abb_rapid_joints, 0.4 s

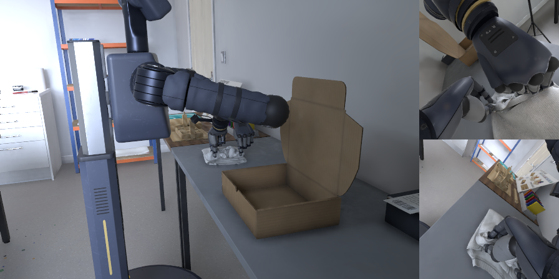R joints 76 17 -100 117 57 -49 24, 329 105 37, 0 0 -100, 10 100 0, 0, tips 14 41 123, 17 56 124, 7 45 62, -10 43 56, -22 42 51. L joints 84 45 -105 107 108 -43 -47, 437 86 37, 0 0 -100, 10 100 0, 0, tips 9 -42 122, 17 -55 124, 7 -45 63, -10 -43 56, -22 -42 51. Torso joints 637. Base. Camera -38 -1119 433, 27 93 -25, 96 -28 -4
T_ROB_R: MoveAbsJ [75.5,17.4,-100.3,117.1,56.9,-48.7,23.5], vmax, fine, tool0;
T_ROB_R: g_MoveTo 0.0;
T_ROB_R: Set_thumb [14.2,40.6,122.8];
T_ROB_R: Set_index [16.5,55.5,124.4];
T_ROB_R: Set_middle [6.6,45.0,62.5];
T_ROB_R: Set_ring [-10.0,43.1,55.9];
T_ROB_R: Set_little [-21.8,42.0,51.1];
T_ROB_L: MoveAbsJ [84.3,45.2,-105.4,107.1,107.5,-43.2,-47.0], vmax, fine, tool0;
T_ROB_L: g_MoveTo 0.0;
T_ROB_L: Set_thumb [9.5,-41.5,122.3];
T_ROB_L: Set_index [16.9,-55.0,123.8];
T_ROB_L: Set_middle [6.9,-44.5,63.0];
T_ROB_L: Set_ring [-9.7,-43.1,55.8];
T_ROB_L: Set_little [-21.8,-41.5,51.1];
Set_torso [636.7];
Set_base [0.0,0.0,0.0];

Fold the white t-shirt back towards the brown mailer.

T_ROB_R: MoveAbsJ [75.4,18.6,-100.4,118.1,56.6,-48.6,23.4], vmax, fine, tool0;
T_ROB_R: g_MoveTo 12.9;
T_ROB_R: Set_thumb [15.0,23.2,123.9];
T_ROB_R: Set_index [15.2,69.9,125.4];
T_ROB_R: Set_middle [6.6,43.9,69.5];
T_ROB_R: Set_ring [-9.9,40.7,62.1];
T_ROB_R: Set_little [-22.0,39.4,56.3];
T_ROB_L: MoveAbsJ [84.5,43.9,-105.6,107.0,106.5,-43.1,-45.1], vmax, fine, tool0;
T_ROB_L: g_MoveTo 14.1;
T_ROB_L: Set_thumb [15.4,-23.0,124.3];
T_ROB_L: Set_index [15.3,-70.2,125.8];
T_ROB_L: Set_middle [5.9,-43.5,72.9];
T_ROB_L: Set_ring [-9.7,-40.2,64.9];
T_ROB_L: Set_little [-22.0,-39.5,55.8];
